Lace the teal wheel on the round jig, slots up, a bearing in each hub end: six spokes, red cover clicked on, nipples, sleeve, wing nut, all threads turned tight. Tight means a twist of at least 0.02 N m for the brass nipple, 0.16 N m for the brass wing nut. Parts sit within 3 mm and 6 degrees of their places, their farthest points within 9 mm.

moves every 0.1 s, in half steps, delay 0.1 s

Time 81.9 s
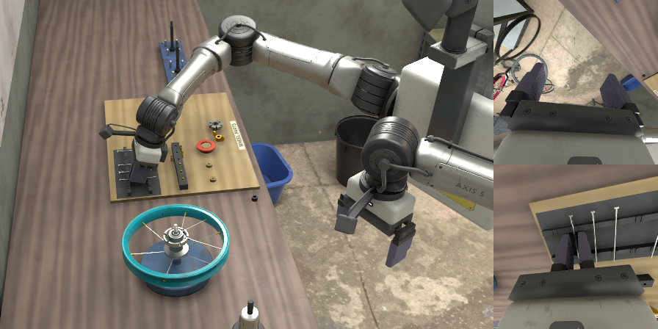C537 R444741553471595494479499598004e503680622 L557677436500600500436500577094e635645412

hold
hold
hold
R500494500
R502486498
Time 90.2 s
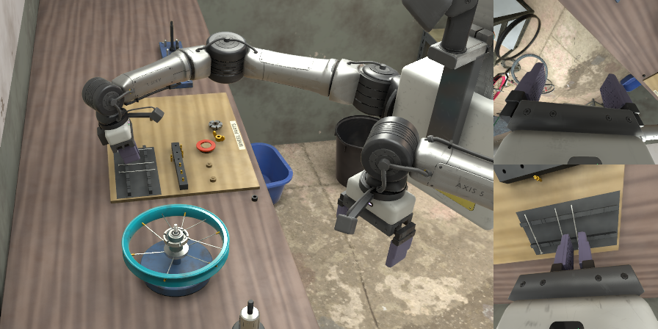C537 R442732561529596506521500402012e496684605 L557677436500600500436500577094e635645412

R519546504e508508521
R513540504
R504526501
R502514500
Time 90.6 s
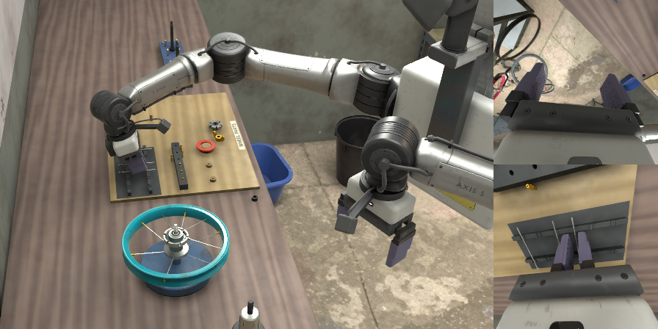C537 R445740561529595506521500402012e496686607 L557677436500600500436500577094e635644412

hold
hold
R500500500500500500488
hold
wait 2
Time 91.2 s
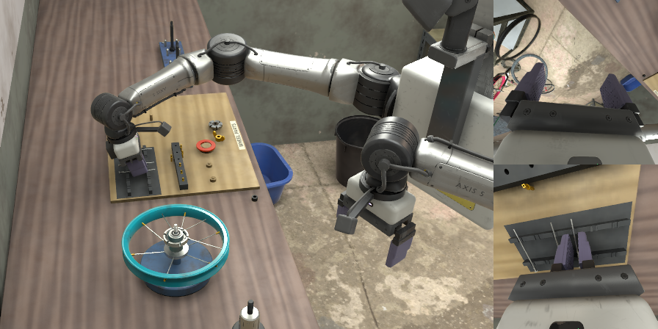C537 R445741561529595506521500402008e496686607 L557677436500600500436500577094e635644412

hold
hold
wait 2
R500494500
R500486498
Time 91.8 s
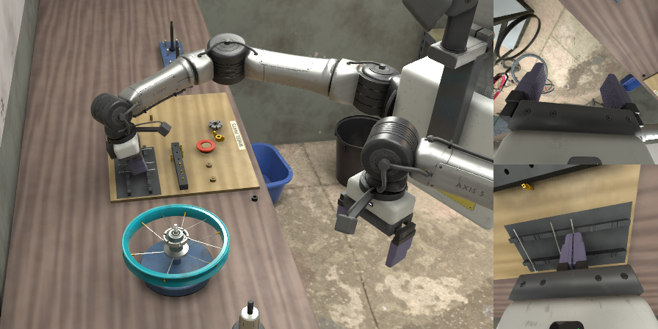C537 R445741561529595506521500402000e496686607 L557677436500600500436500577094e635644412

R504474487498506502500
R510464469499512504500
R524456436499524506500
R535452408500536508500
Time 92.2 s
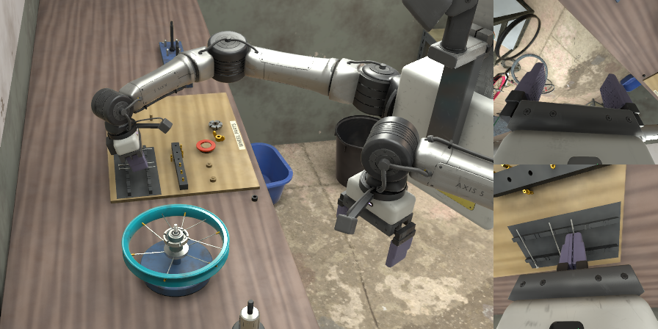C537 R447735557528596504515500401000e496683607 L557677436500600500436500577094e635644412

R541450388500542512500
R543450386500544512500e493470463
R543450386500546512500
R541450388502546512500
